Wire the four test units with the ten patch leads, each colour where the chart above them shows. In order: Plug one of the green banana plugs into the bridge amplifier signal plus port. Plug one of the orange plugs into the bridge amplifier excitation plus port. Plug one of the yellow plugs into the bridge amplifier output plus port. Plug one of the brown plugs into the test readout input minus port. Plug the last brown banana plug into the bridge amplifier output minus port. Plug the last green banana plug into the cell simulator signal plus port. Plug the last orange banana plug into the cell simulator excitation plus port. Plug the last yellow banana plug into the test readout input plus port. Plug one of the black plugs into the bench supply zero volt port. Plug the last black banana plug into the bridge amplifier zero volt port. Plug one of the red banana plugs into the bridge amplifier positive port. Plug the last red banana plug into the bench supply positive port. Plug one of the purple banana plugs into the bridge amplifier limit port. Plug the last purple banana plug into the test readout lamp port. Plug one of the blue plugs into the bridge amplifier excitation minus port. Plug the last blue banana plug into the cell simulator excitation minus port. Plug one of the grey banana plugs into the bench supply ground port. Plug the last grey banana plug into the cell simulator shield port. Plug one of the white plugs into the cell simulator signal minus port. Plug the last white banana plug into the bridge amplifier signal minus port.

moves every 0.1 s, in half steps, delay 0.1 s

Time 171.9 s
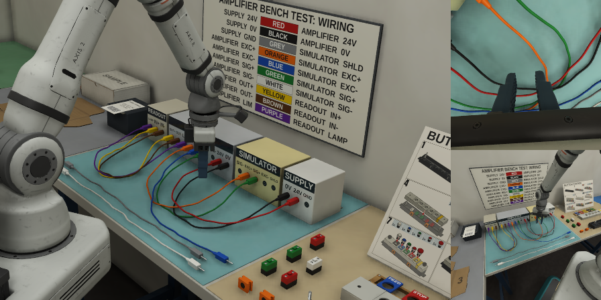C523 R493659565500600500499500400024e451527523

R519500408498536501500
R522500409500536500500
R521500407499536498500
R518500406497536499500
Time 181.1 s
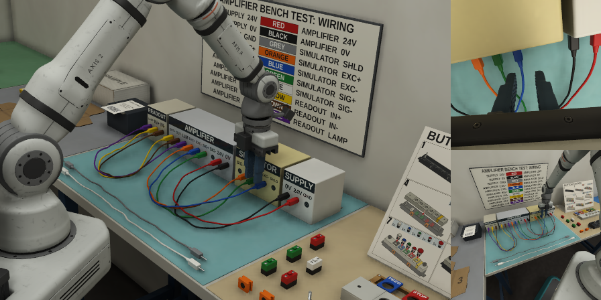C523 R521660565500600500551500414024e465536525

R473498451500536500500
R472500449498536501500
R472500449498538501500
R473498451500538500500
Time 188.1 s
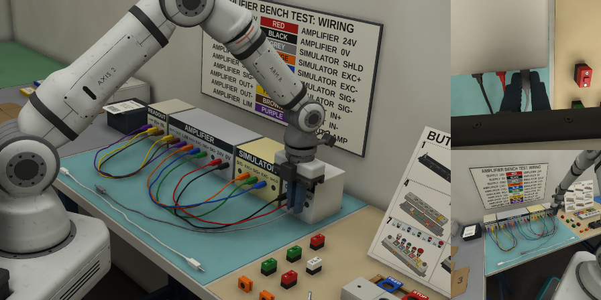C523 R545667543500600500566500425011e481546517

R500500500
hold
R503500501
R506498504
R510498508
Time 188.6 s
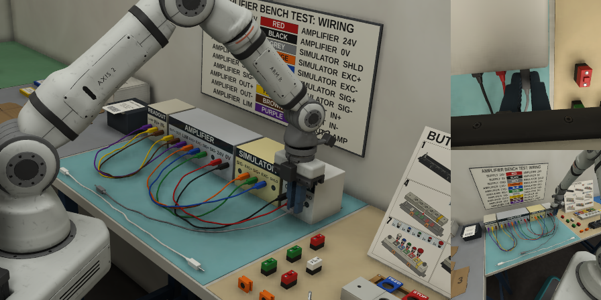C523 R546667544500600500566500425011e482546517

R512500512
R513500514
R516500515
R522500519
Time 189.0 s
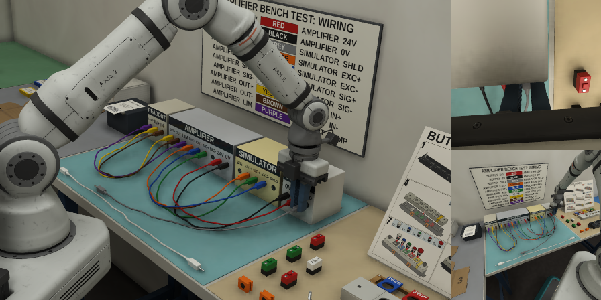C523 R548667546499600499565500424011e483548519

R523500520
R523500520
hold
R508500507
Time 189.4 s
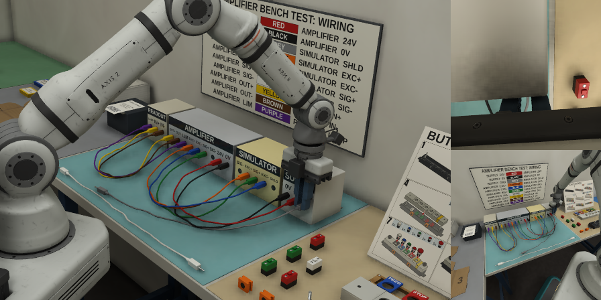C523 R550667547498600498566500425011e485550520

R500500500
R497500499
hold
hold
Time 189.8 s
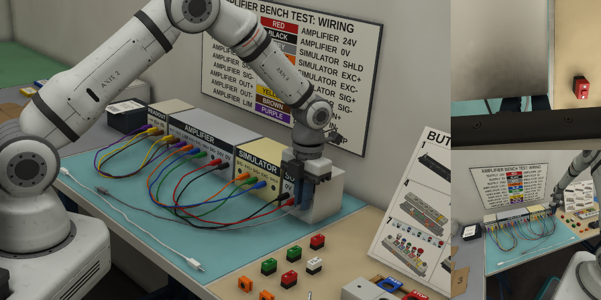C523 R550667547500600500566500424011e484549519

R497498499500498500510
R497498499500498500509
hold
hold
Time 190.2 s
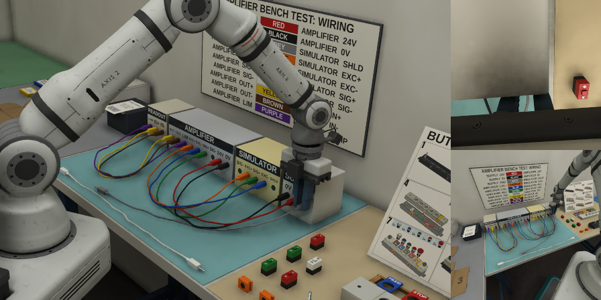C523 R550667547500600500566500425019e484549519

hold
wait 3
R496486495
R488470492
R461462496500490500500
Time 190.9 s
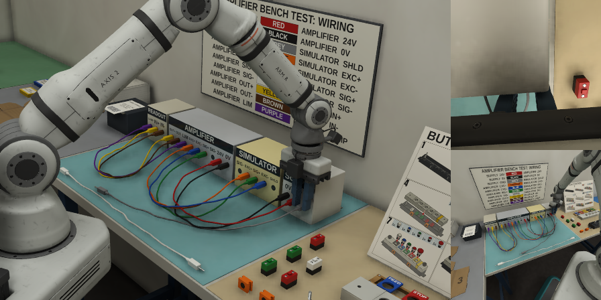C523 R549665547500600500566500425020e482546518

R434466506500478500504
R417478516500468500500
R411492521500464500500
R410498524501462502500
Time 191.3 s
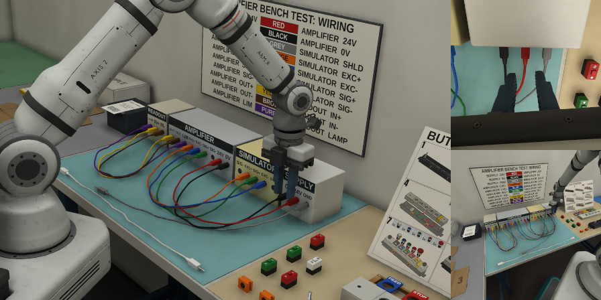C523 R534659549501600500579499438024e471537518

R410500524501462502500
R408500525500464500500
R408500525500464500500
R408500525499462503500
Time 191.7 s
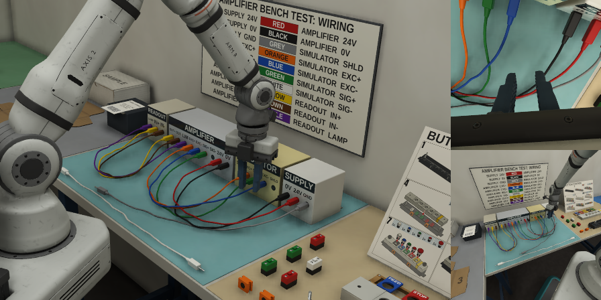C523 R517659554501600500591499459024e463532520

R410500524499462503500
R410500524500464500500
R408498525500464500500
R408498525501462502500
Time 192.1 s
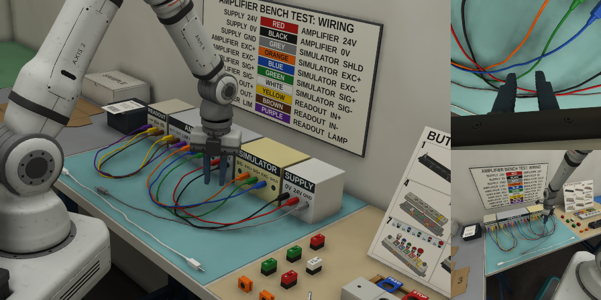C523 R495659560501600500600499490024e450527523

R410500524501462502500
R410500524501464502500
R408500525501464502500
R411500526500464500500
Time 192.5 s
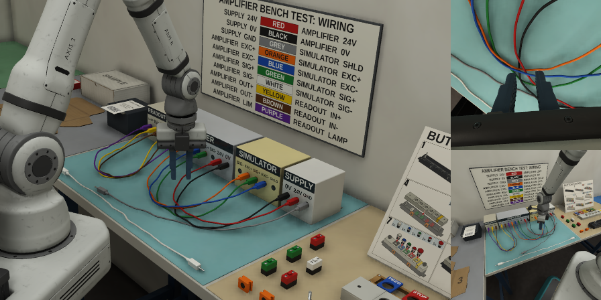C523 R474659566500600500598500518024e440524524

R410500524500464500500
R408500525501462502500
R410502524501462502500
R410506524501462502500
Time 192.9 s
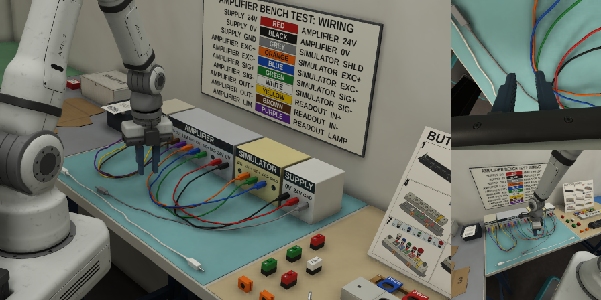C523 R457659571500600500591500542024e433523526

R412512525501464502500
R418522522500466500500
R426530521500468500500
R447530513501476502500
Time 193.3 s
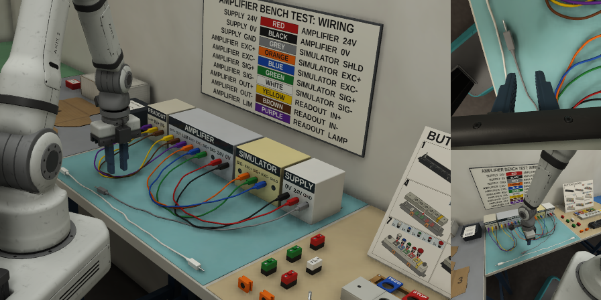C523 R436663577501600500574499567024e423524533

R470524507501488502500
R488512503
hold
hold
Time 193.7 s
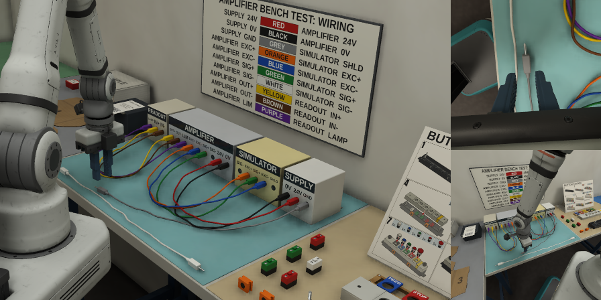C523 R430667579500600500568500573024e422526536

hold
hold
R500512500500498500500
R501526502
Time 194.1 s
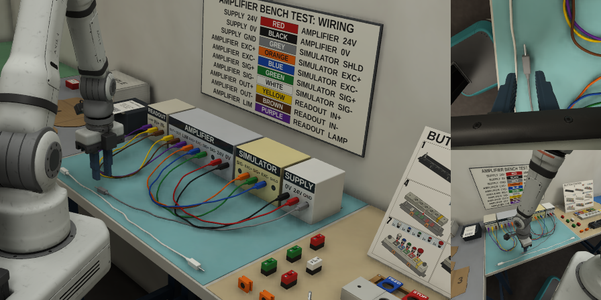C523 R430667579500600500568500573024e422526537

R500536504
R499538503
R500534500
R500526500
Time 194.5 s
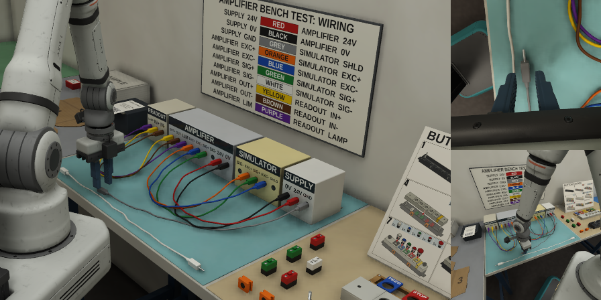C523 R430675579500600500567500574024e423531544

R500512500
hold
hold
R500500500500500500476
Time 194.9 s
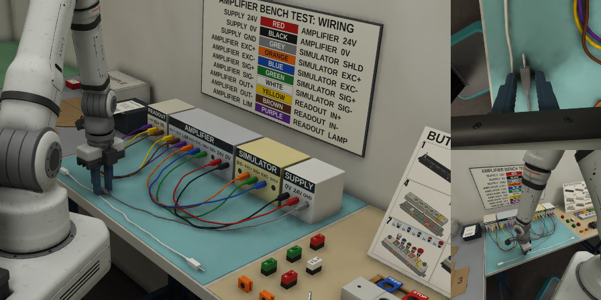C523 R430678579500600500567500574024e424532546

hold
hold
hold
hold
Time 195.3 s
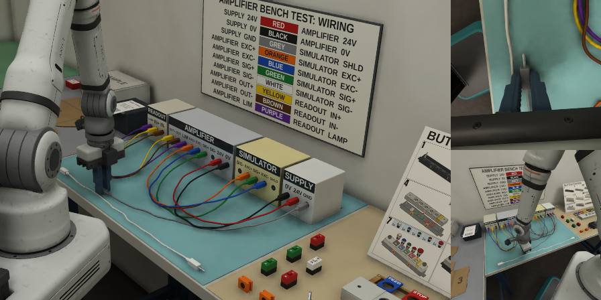C523 R430678579500600500567500574011e424532546

hold
R500484500
R500464500
R504442498500512500500
R510430498498524501500
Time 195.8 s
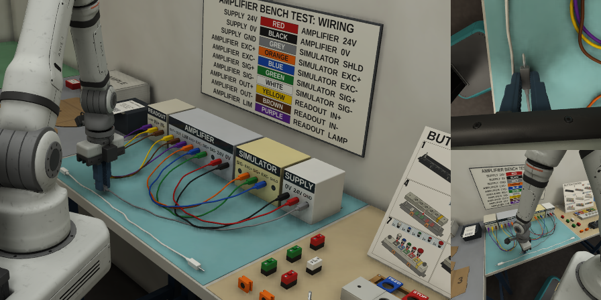C523 R430673579500600500568500573011e423528539

R532434492498532501500
R554450488500536500500
R572470485500536500500
R580488483500536500500
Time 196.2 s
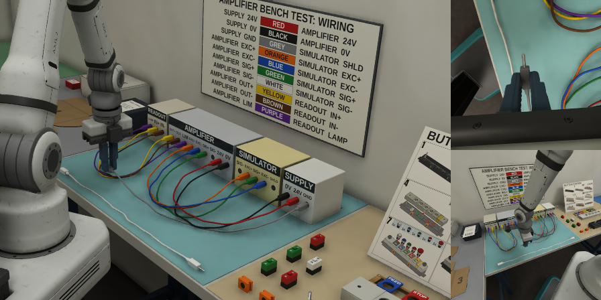C523 R438660577499600500584500554011e426522528

R582498482499538498500
R582500482499538498500
R582500482499538498500
R583500484499538498500
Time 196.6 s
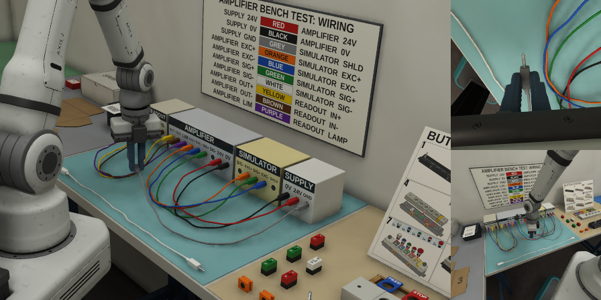C523 R456659573499600500596501528011e434523527

R582500482499536498500
R582500482500536500500
R582500482500538500500
R583500484499538498500
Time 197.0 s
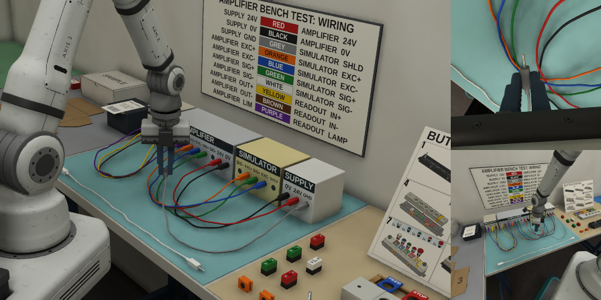C523 R472659569499600500600501504011e440524526

R582500482499536498500
R582498482499536498500
R582498482500538500500
R582500482500538500500
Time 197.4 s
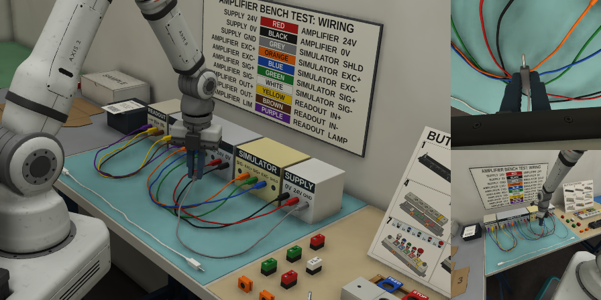C523 R493659565500600500596500472011e452528524

R582500482499538498500
R583502484499536498500
R582506487500536500500
R581512494500538500500
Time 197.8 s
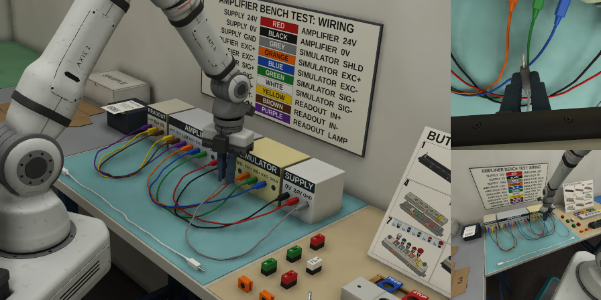C523 R511659561499600500584500447011e462533523

R572522504499536498500
R562532516499532498500
R543532518499522498500
R524524513502510499500
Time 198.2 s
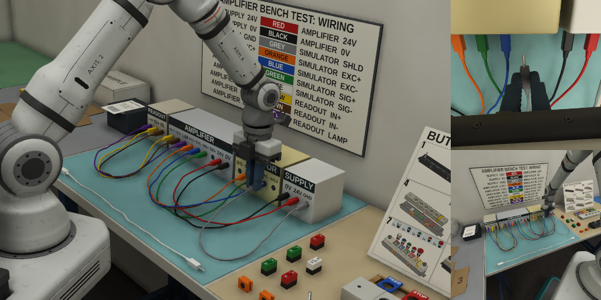C523 R524664562499600499570500428011e469539526

R508510507502504499500
hold
hold
R498500501
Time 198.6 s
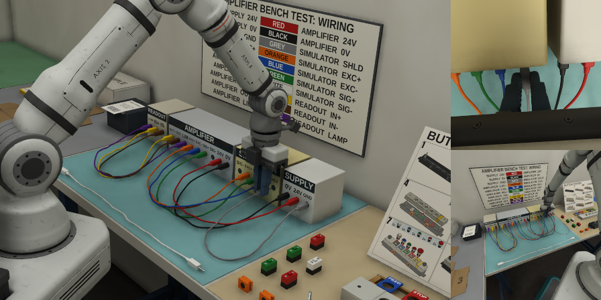C523 R528667563500600500566500425011e472542527

hold
R500500500
hold
R503500501
R505498502
R508498507
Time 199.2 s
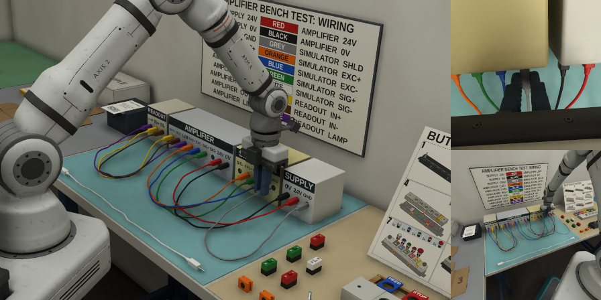C523 R528667564500600500566500425011e473543528

R511500510
R515500513
R515500513
R516500517
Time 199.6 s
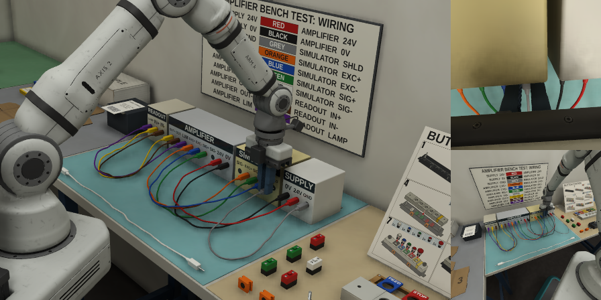C523 R531667566499600500566500425011e474545529

R523500520
R523500520
R518500516
R512500512
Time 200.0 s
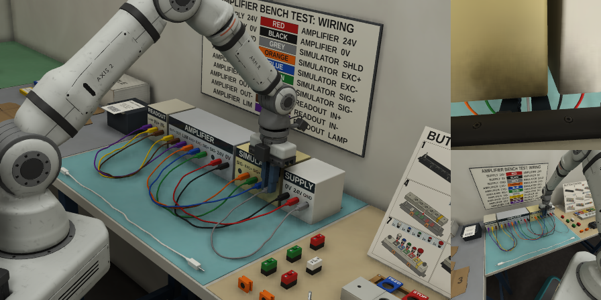C523 R532667567498600499566500425011e476547530

R503500503
R499500498
hold
hold
